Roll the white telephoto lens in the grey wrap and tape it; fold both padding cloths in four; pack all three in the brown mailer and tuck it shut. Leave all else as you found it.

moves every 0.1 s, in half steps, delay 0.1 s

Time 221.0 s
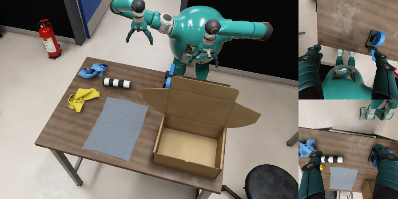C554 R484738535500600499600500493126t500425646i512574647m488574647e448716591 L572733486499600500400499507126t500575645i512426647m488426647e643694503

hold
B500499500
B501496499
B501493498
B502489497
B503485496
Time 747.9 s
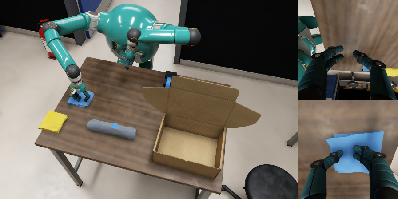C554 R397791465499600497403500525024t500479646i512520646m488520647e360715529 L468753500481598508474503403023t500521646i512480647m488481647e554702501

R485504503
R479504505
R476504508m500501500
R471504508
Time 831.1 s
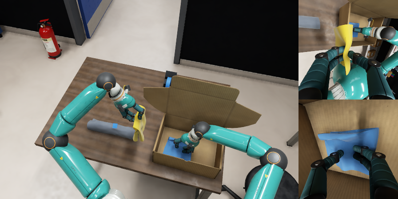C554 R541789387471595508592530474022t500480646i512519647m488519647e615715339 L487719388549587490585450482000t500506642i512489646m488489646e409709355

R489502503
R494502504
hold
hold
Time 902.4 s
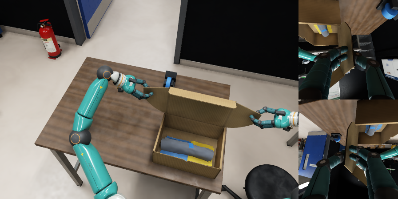C554 R617726395431557545455515412001t500491646i512509647m488509647e645735309 L498726428582557503507485599001t500510646i512492647m488491647e424736372

Rt500507497i500496498m500496498 Lt500488494i500509496m500509496
Rt500513494i500494496m500494496
Ri500493497m500493497
Ri500492497m500492497
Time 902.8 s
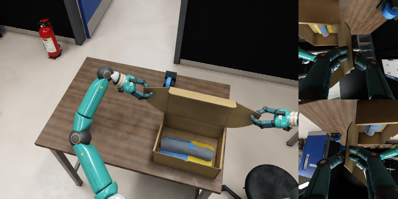C554 R617726395431557545455515412000t500492645i512509646m488508646e645735309 L499726428582557503507485599000t500508645i512492646m488492647e424736372

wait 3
R501500498500502500500 L498498499500498500500
R500500496498504499500 L499498497498496499500
R497500492498506499500 L499500493497494501500
R497500489497508501500 L498500490497492501500
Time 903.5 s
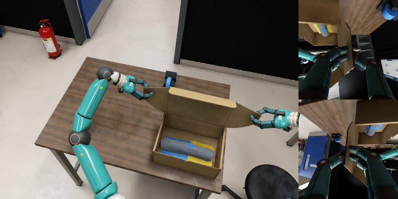C554 R617726394431557545454514412000t500492645i512508646m488508646e645735308 L499726428582557503506485599000t500508645i512492646m488492647e423736371

R495500488496512500500 L497498487497488501500
R495500488496514500500 L498498486496486503500
R492500485495514502500 L498498483494484504500
R491498482493516501500 L499498479494484504500
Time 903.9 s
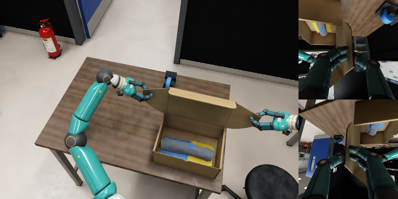C554 R616726392436558550446512417000t500492645i512508646m488508646e647736303 L498726426581558509497488599000t500508645i512493646m488492647e420736369

R489498483493518501500 L499498479495482502500
R487498482493518501500 L500498478495482502500
R487498482494518504500 L503498477493482501500
R484498483494518504500 L506498476493482501500
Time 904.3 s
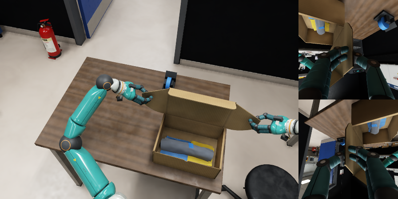C554 R614726388442560555435507424000t500492645i512507646m488508646e649736298 L497726421578560517484493598000t500509645i512494646m488492647e415736365

R481498484492518503500 L507498477492482503500i500506498m500509496
R480498483492518503500 L508496475492484503500
R480498483495518502500 L508498475495484502500
R480498483497518501500 L509498473496482500500
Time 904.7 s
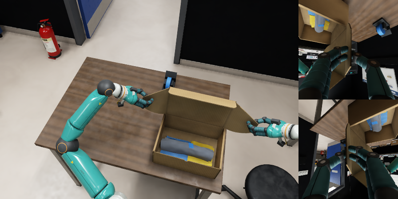C554 R611726385449562559425501434000t500492645i512507646m488508646e650736293 L498726417575562524471498596000t500508645i512493646m488492646e412735362

R479500485497516501500 L511498474496482498500
R480500487497514501500 L511498479498486499500
R482500491497512501500 L509498482497488501500
R484500492499510502500e502504501 L508498484497490501500
